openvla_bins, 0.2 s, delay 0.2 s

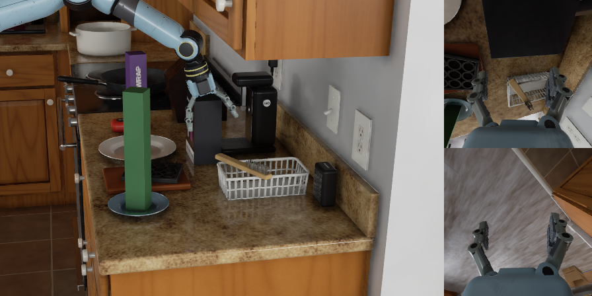R -540 365 1372, -2 94 34, 53 -28 80, 104. L -25 -68 2034, 27 88 39, 94 -33 10, 104. Camera 1676, 2 -94 -34

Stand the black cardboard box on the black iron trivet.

128 128 128 128 128 128 255 129 128 128 126 128 127 255
